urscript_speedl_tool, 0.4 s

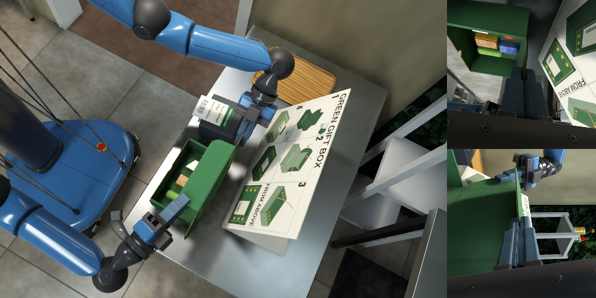R -19 793 178, 68 -7 73, -19 -98 9, 1. L 126 833 356, -30 77 -56, 88 0 -48, 5. Base. Camera 991, 9 93 37, 100 -9 0

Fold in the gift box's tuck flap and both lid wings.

speedl(in_tool([-0.009, -0.045, 0.004, -0.26, 0.00, -0.99]), a=5) # right
rq_move(255) # right
speedl(in_tool([0.000, 0.000, 0.000, 0.00, 0.00, 0.00]), a=5) # left
rq_move(245) # left
set_base([0.000, 0.000, 0.000])
